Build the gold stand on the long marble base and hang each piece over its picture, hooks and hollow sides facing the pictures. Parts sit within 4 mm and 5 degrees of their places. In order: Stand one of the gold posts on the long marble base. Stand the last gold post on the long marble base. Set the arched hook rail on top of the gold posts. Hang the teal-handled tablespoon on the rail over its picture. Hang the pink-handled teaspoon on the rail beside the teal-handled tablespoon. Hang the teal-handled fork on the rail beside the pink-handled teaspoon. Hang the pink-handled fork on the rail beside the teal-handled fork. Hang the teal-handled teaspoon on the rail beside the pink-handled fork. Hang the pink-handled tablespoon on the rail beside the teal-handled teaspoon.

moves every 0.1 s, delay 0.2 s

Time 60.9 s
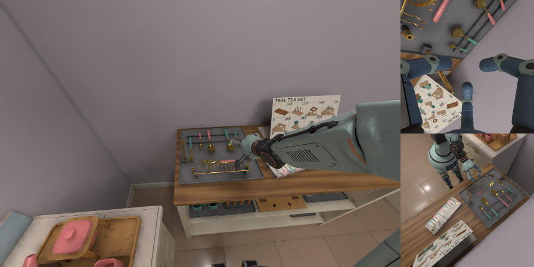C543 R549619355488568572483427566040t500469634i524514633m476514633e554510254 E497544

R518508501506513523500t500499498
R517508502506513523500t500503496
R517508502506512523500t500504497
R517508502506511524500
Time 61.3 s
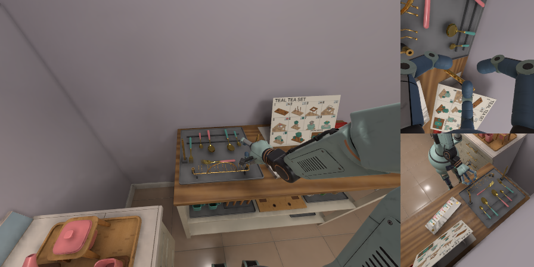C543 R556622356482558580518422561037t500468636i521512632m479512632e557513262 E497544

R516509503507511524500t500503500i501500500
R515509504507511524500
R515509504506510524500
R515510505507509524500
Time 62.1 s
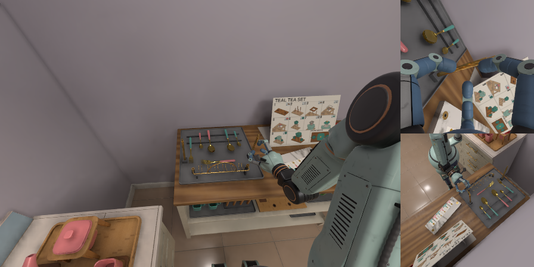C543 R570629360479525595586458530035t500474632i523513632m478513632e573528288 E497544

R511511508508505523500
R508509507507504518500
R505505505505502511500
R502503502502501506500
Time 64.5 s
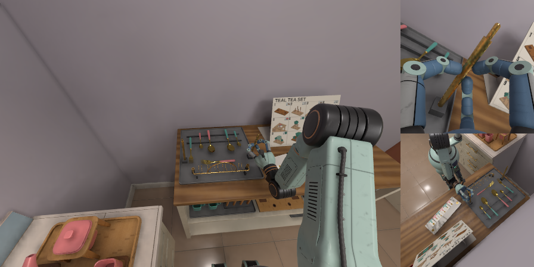C543 R574638376484500599599499516016t500483633i514508633m486508633e578552309 E497544

Ri495496499m506496499
Ri495497499m505497499
Ri495497499m505497499
Ri495497500m504497499
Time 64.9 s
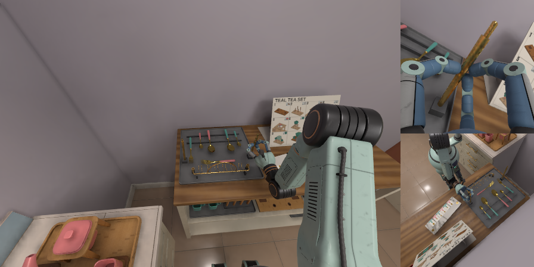C543 R574638376484500599599499516010t500481634i509505633m492505633e578552309 E497544

Rt500505497i497498497m504497496
Rt500508496i494496494m507496494
Rt500509494i492495491m509495491
R500499500t500508495
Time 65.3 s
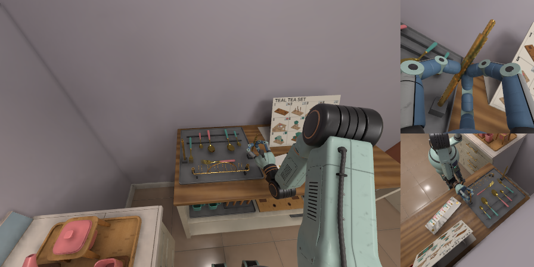C543 R574638376484500599599499516007t500481633i507504633m493504634e578552309 E497544

R500496500i492495493
R500492500m508494493
R500486500
R500483500
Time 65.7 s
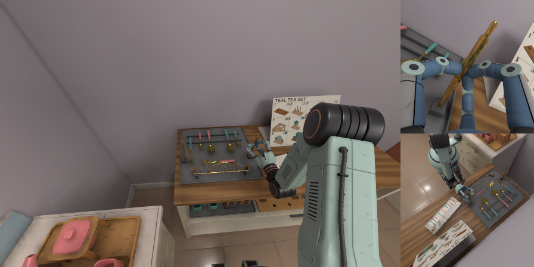C543 R574636376484500599599499516005t500483632i506505632m494505632e578551308 E497544

R500486500
R500491500
R500495500
hold
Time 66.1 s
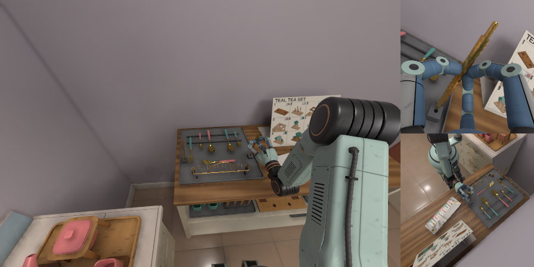C543 R574630376484500599599499516005t500483632i506505632m494505632e577545305 E497544

hold
hold
R511497501500502500500
R524494501499505499500
R538491502499508499500
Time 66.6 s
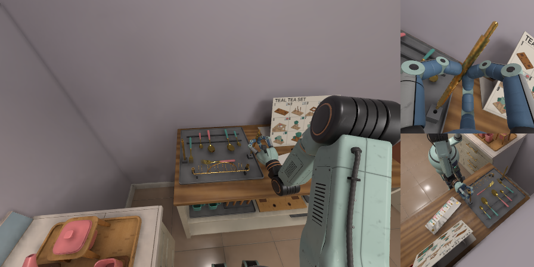C543 R574630376484500599599499516005t500483632i506505632m494505632e576544304 E497544

R549490502500510500500
R553490502500511500500
R554492503499511499500
R554494503500511499500
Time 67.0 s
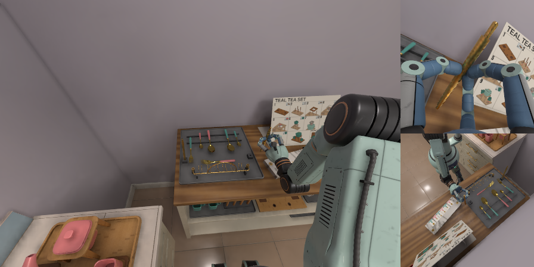C543 R590626377495500600600499505005t500483632i506505632m494505632e581542300 E497544

R554496502500510500500
R554498502500510500500
R555499502500510500500
R554501503500510500500
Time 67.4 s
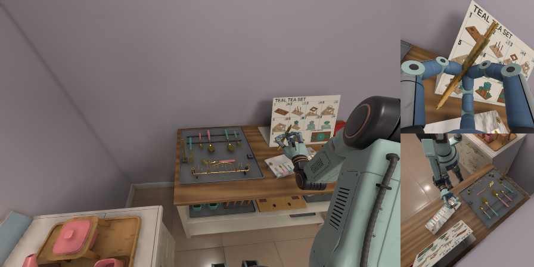C543 R611624378509501600600498491005t500483632i506505632m494505632e588541296 E497544

R554503503500510501500
R554505503500509501500
R554508502500509501500
R553509502500509500500
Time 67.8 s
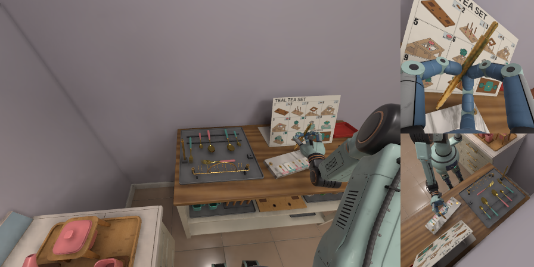C543 R636624379523500597597498477005t500483632i506505632m494505632e596545295 E497544

R549510502500508500500
R538508502500506501500
R525506501501504501500
R512503501
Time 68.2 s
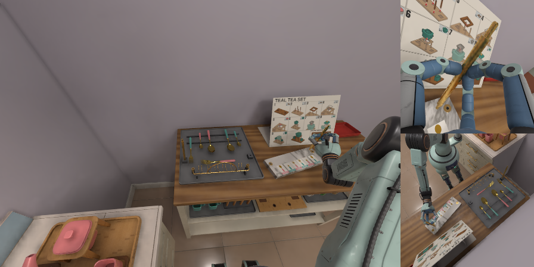C543 R662628380536501593593499464005t500483632i506505632m494505632e605553295 E497544

hold
hold
hold
R499503501
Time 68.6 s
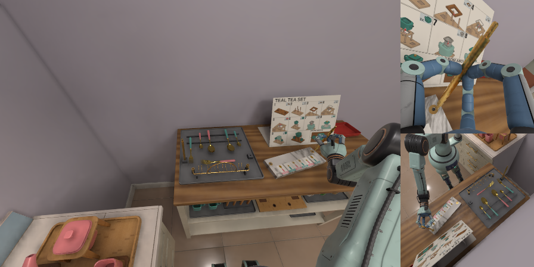C543 R669629381539500592592500461005t500483632i506505632m494505632e608556295 E497544

R499506503499500499500
R499509504
R499511503
R499511502
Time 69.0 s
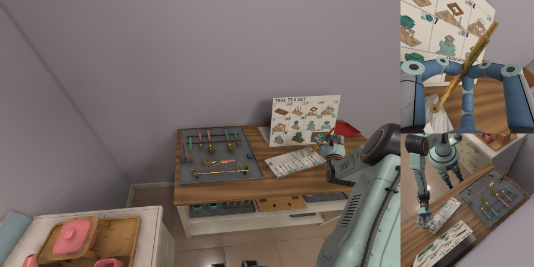C543 R669630381539500592592499461005t500483632i506505632m494505632e608557295 E497544

R500510501
R500509500
R500509500
R500507500
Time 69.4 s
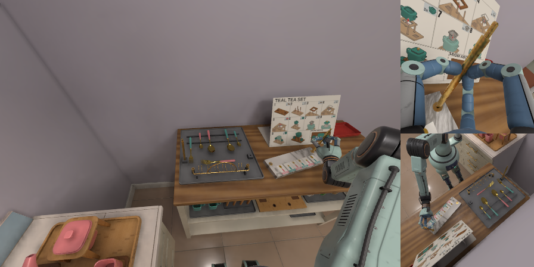C543 R669635382539500592592499461005t500483632i506505632m494505632e609561297 E497544

R500504500
hold
R500502500500500500500
hold
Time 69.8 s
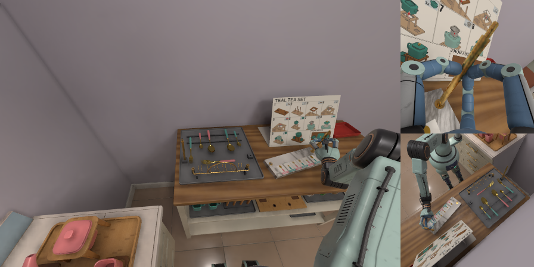C543 R669638383539500592592499461005t500483632i506505632m494505632e610563298 E497544

hold
Rt500506497i494495495m506495494
Rt500503498i501499497m500499497
Rt500500499i508503500m492503500
Rt500499501i510504501m490504501
Ri509503501m490504501
Rt500499501i506502501
Ri502501500m498501500
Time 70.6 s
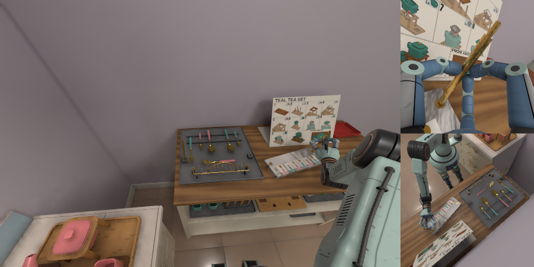C543 R669638382539500592592499461013t500483632i511508632m489507632e610563298 E497544

hold
hold
hold
R497500493
R492500486t500494500i505503500m495503500
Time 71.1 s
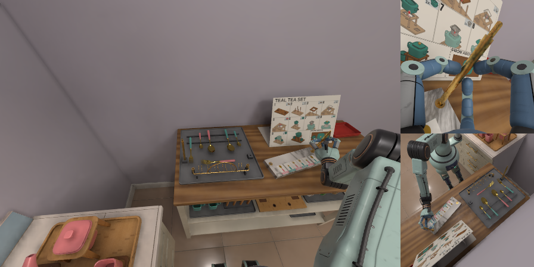C543 R669638382539500592592499461021t500482633i516509632m484509633e610563298 E497544

R485500482500498500500t500492500i506504500m494504500
R476499482499496500500m494503500
R465498491498492501500t500497500
R455496501498489501500
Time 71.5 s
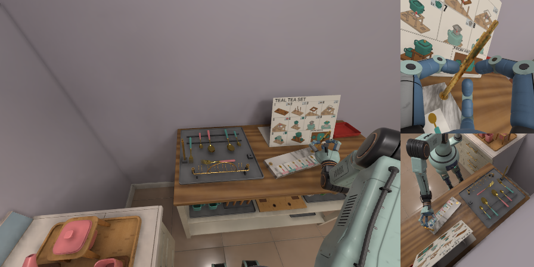C543 R665638377538500592592499462029t500477633i519511632m481511633e610561297 E497544

R449495506498489501500
R447493507499489501500
R447491506499490501500
R448490504499492501500
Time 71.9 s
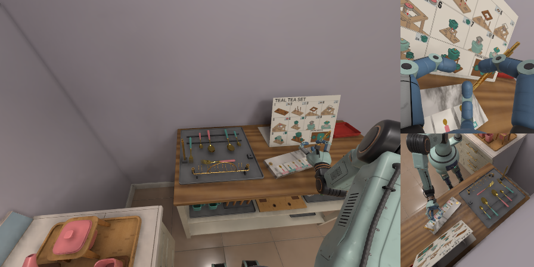C543 R646637376526504597597499474036t500474633i522513632m477513633e604554296 E497544

R447488502500494501500
R446487501500495501500
R448487501500496501500
R447487500500497501500
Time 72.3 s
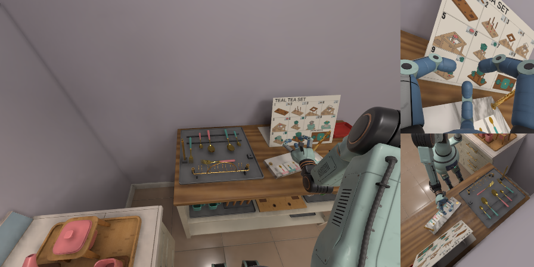C543 R622632377514505599599501486036t500474633i522513632m477513633e594547298 E497544

R448487499501497500500
R448486498501497500500
R448487496501497500500
R447488495501497500500
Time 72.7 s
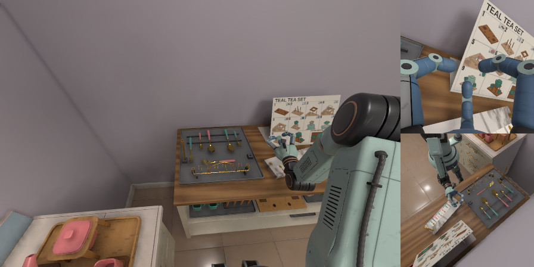C543 R599626377509505599600502491036t500474633i522513632m477513633e580540298 E497544

R447489495501497500500
R447489495502497500500
R448491494502497500500
R448493494501496500500
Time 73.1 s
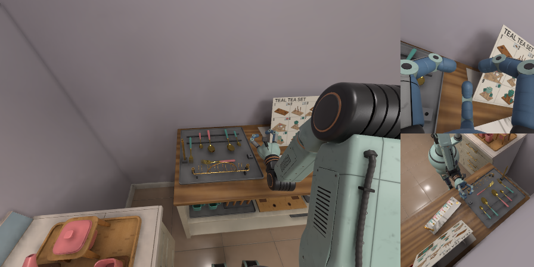C543 R576621375505504600600502495036t500474633i522513632m477513633e566534297 E497544

R447494493501495501500
R446496492501494501500
R447499492501493500500
R447501492501493500500
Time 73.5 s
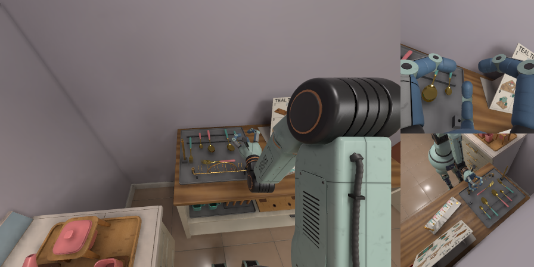C543 R555618372501502600600502499036t500474633i522513632m477513633e552531295 E497544

R447504491501492500500
R447507491501491500500
R449511491500490500500
R449514492500488500500
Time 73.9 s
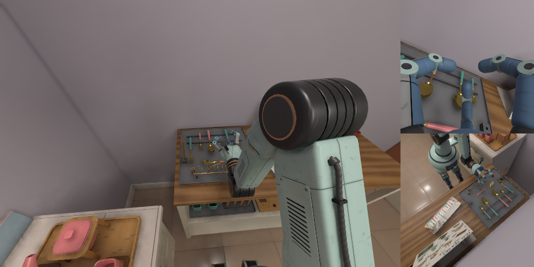C543 R528618368490500599599503510036t500474633i522513632m477513633e540532294 E497544

R451517492500487499500
R452521492499486499500
R453523492500486499500
R457524493500486499500
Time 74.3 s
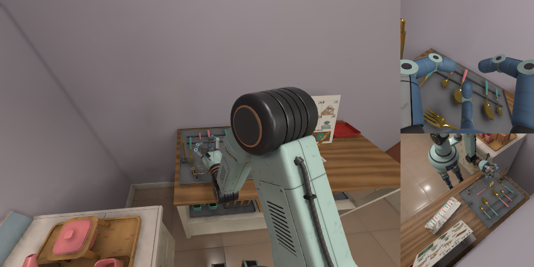C543 R505624364473500596596502527036t500474633i522513632m477513633e530538297 E497544

R469520495500488499500
R480514497500492499500
R491508499500496499500
R497503499500498500500
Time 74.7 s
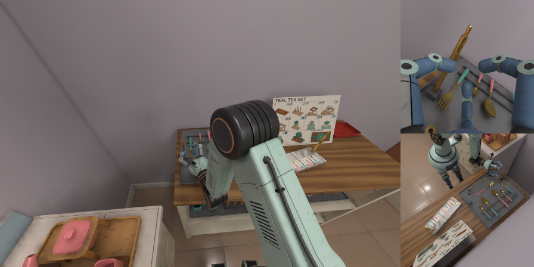C543 R487633360455500589589501545036t500474633i522513632m477513633e522547302 E497544

hold
hold
R497503506t500502500i499499500m501500500
R493507512t500504499i497498499m503498499
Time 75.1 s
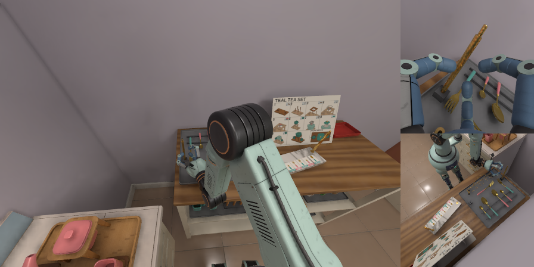C543 R484635360452501588588500548036t500474633i522513632m477513633e521549303 E497544

R491506515t500503500i497498500m503498500
R491503515t500503499i497498499m503498499
R493500512t500499500i501500500m500501500
R496499508t500502499i497498498m503498498
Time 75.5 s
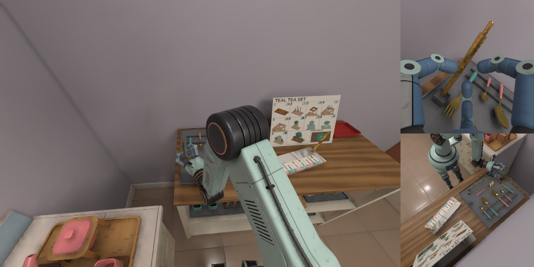C543 R481637364452500588588500548031t500477632i520512632m479512632e520551304 E497544

Rt500498500i501500500m500500501
R500500501t500502499i497498499m503498499
Rt500504501i498499501m503499501
R500500500501500500500m504498501
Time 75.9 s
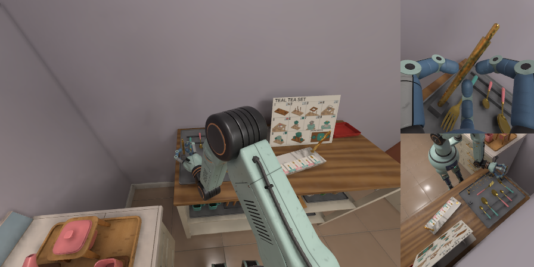C543 R479637368452501588588500548027t500478632i519511631m481511631e520552305 E497544

Rt500504501i497499501m503498501
Rt500504500i497498501m504498500
Rt500504500i496498501m505497500
Rt500504500i496498500
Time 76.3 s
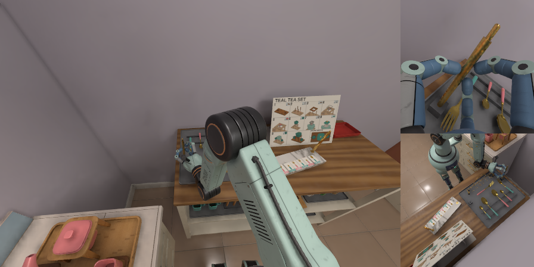C543 R479637368452500588588500548021t500482633i517510632m484509633e520552305 E497544

Rt500498500i495497500m500499500
Ri495497499m499500499
Ri495497499
Rt500500499i495497499
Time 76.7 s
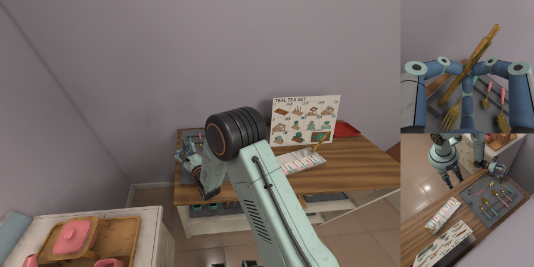C543 R479637368452500588588500548014t500484634i513508633m488508633e520552305 E497544

Ri496497500
Ri496497500
Ri496497500
Rt500504498i498498497m503498498
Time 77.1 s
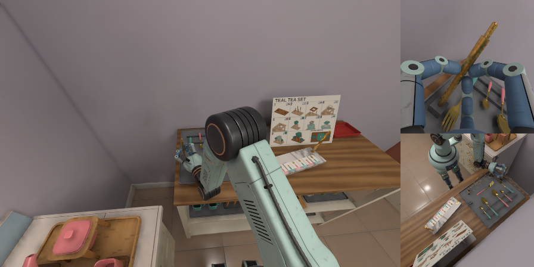C543 R479637368452500588588500548013t500481633i508505633m487508632e520552305 E497544

Rt500506497i495496494m506496496
Rt500508495i493495492m509495494
Rt500507496
R500496500t500507497i493493494
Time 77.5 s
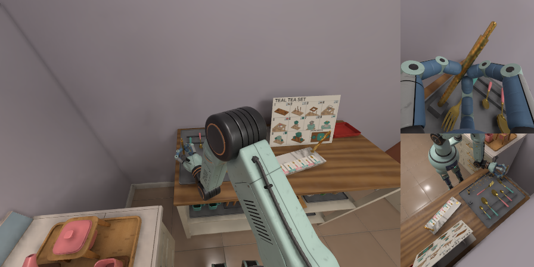C543 R479637368452500588588500548009t500483632i506505632m489506631e520552305 E497544

R500492500
R500486500t500507497
R500483500
R500485500
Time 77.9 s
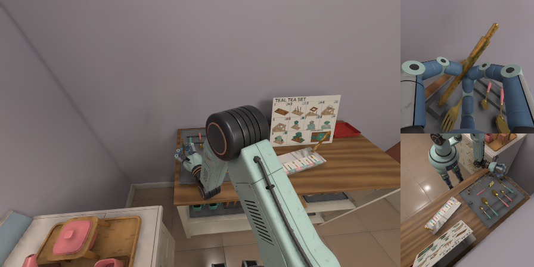C543 R479636368452500588588500548007t500484632i504506631m491506630e520550304 E497544

R500491500
R499496500
hold
hold
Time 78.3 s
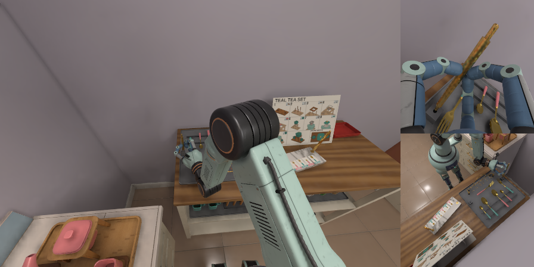C543 R479630368452500588588500548007t500484632i504506632m491506630e522545301 E497544

hold
R510493499
R520486499501501500500
R533479498502502500500
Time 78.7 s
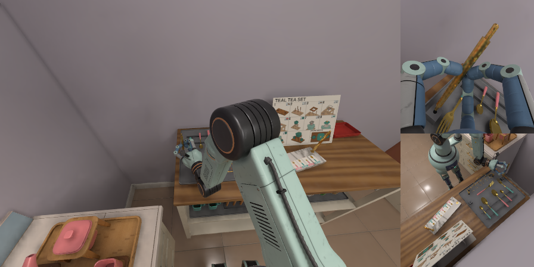C543 R479629368452500588588500548007t500484632i504506632m491506630e522545301 E497544

R542475497502503500500
R546474497502503500500
R548476497503504499500
R549479497503505499500
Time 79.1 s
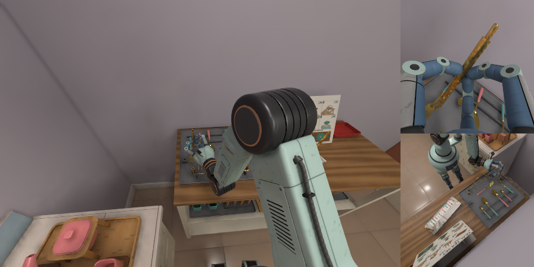C543 R495620367455498589589499545007t500484632i504506632m491506630e531537297 E497544

R550482497502505500500
R551486497502505500500
R552488497502506499500
R552492497502506499500
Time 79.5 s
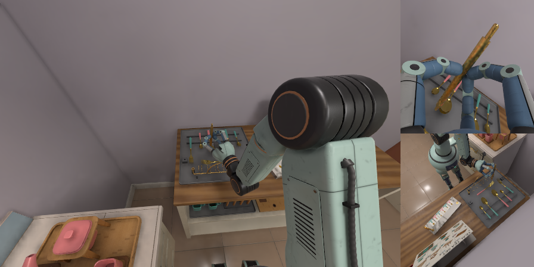C543 R517611366460495592592496539007t500484632i504506632m491506630e545530292 E497544

R553496496501506499500
R552500496500507499500
R552502496500507499500
R553506497500507500500
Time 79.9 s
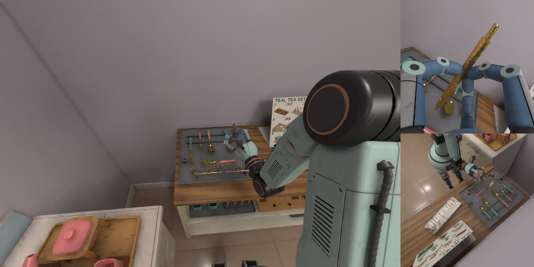C543 R541608364468494595595494531007t500484632i504506632m491506630e556527289 E497544

R552510497499507500500
R551514497499506500500
R550517496499505500500
R549520496498505501500
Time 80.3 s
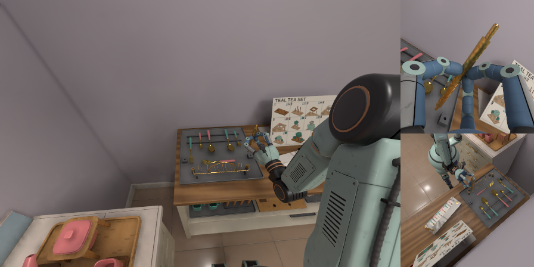C543 R564611363478495597597494522006t500484632i504506632m491506630e568528290 E497544

R548522497498505501500
R546524497499505501500
R543525497500504501500
R533521497500503501500
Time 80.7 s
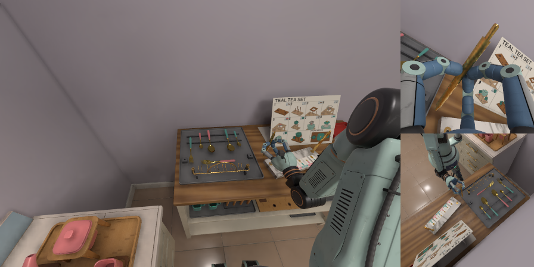C543 R583619362484497599599495516006t500484632i504506632m491506630e583536293 E497544

R521514498
R510507499
hold
hold
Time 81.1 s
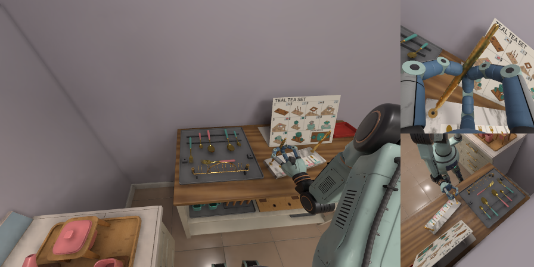C543 R599629360488497599599496512006t500484632i504506632m491506630e595544295 E497544

hold
R499503501
R498506501499500501500
R498509501
R499510501
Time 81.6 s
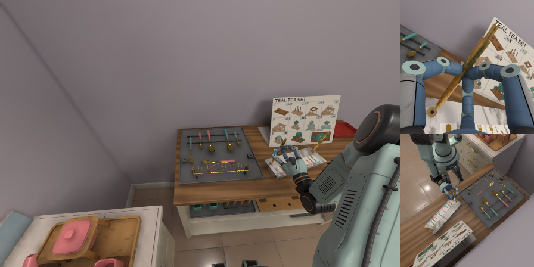C543 R599629361488497599599496512006t500484632i504506632m491506630e595545296 E497544

R499511501
R499510501
R500509500
R500508500
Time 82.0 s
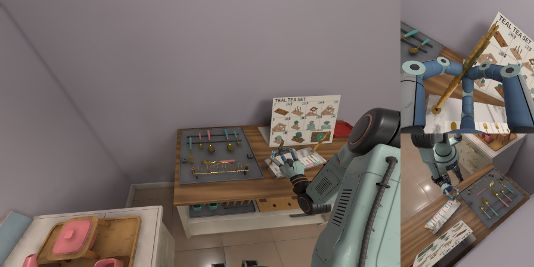C543 R598634361488498599599497512007t500484632i504506632m491506630e596549298 E497544

R500506500
R500504500
R500502500
hold
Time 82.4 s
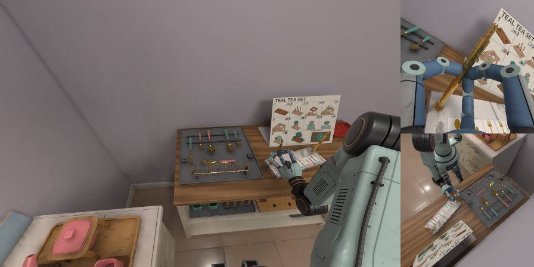C543 R598637361488497599599497512007t500484632i504506632m491506630e598552300 E497544

hold
Rt500506497i495494495m504496497
Rt500503499i502498498m499499500
Rt500499500i509502500m495502501
Rt500498501i512504501m493503502
Ri512503501m492503502
